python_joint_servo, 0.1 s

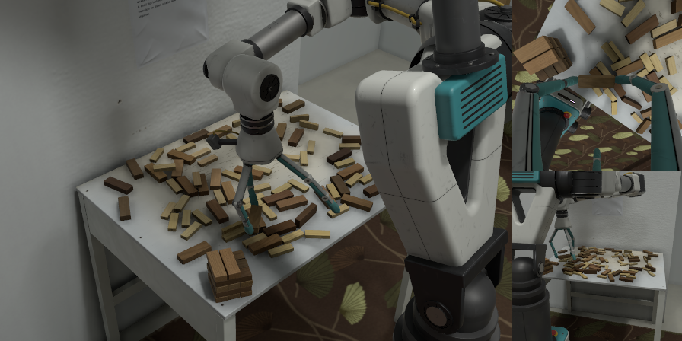R joints 104 28 -102 117 -96 83 -6, 411 -21 90, -6 -5 -100, 11 -99 4, 139, tips 0 -45 200, 39 22 200, -119 69 177. Torso joints 141. Base. Camera -222 681 881, 55 -59 -59, -73 -69 1
arm.servo_j([1.807, 0.484, -1.774, 2.047, -1.677, 1.442, -0.106])
arm.gripper.move(0.139)
arm.move_thumb(0.000, -0.045, 0.200)
arm.move_index(0.039, 0.022, 0.200)
arm.move_middle(-0.119, 0.069, 0.177)
torso.move(0.141)
base.move(0.000, 0.000, 0.000)

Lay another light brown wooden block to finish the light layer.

arm.servo_j([1.804, 0.269, -1.775, 2.024, -1.680, 1.451, -0.262])
arm.gripper.move(0.124)
arm.move_thumb(0.000, -0.042, 0.200)
arm.move_index(0.035, 0.017, 0.199)
